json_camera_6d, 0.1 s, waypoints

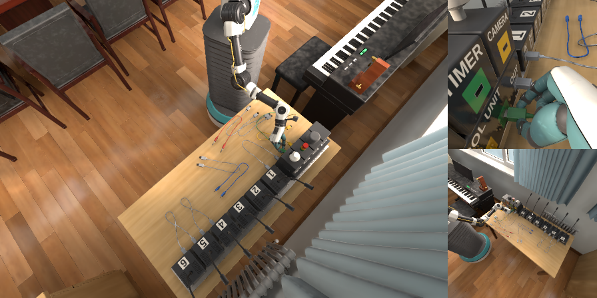R 338 1 1224, 46 74 49, -75 62 -23, 1, tips 7 38 122, 16 64 126, 7 45 63, -10 43 56, -22 42 51. Base. Camera 1199, 0 -35 -94
{"arm": {"position": [0.338, 0.001, 1.224], "rotation": [0.471, 0.261, -0.843, -0.753, 0.617, -0.229], "gripper": 0.001, "thumb": [0.007, 0.038, 0.122], "index": [0.016, 0.064, 0.126], "middle": [0.007, 0.045, 0.063], "ring": [-0.010, 0.043, 0.056], "little": [-0.022, 0.042, 0.051]}, "base": [0.000, 0.000, 0.000]}

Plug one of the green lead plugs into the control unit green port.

{"arm": {"position": [0.337, 0.000, 1.224], "rotation": [0.469, 0.264, -0.843, -0.753, 0.619, -0.225], "gripper": 0.000, "thumb": [0.009, 0.054, 0.116], "index": [0.019, 0.043, 0.119], "middle": [0.007, 0.045, 0.063], "ring": [-0.010, 0.042, 0.056], "little": [-0.021, 0.042, 0.051]}, "base": [0.000, 0.001, 0.000]}
